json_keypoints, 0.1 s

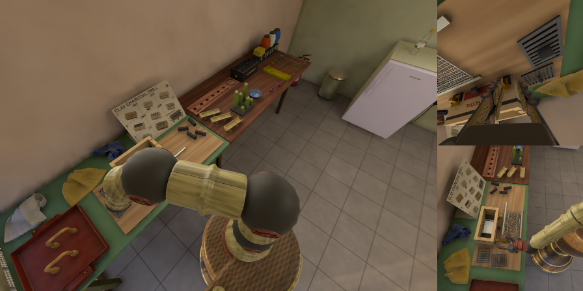R 597 273 92, 62 -8 -78, 24 96 10, 32. Base. Camera 31 148 953, 44 -38 -81, -66 -76 0
{"arm": {"points": [523.5, 282.7, 186.5, 591.0, 248.0, 89.9, 603.8, 298.5, 94.9]}, "base": [0.0, 0.0, 0.000]}

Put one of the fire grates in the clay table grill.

{"arm": {"points": [529.5, 301.4, 193.5, 586.7, 262.6, 92.0, 607.1, 310.3, 98.7]}, "base": [-0.1, -0.2, 0.000]}
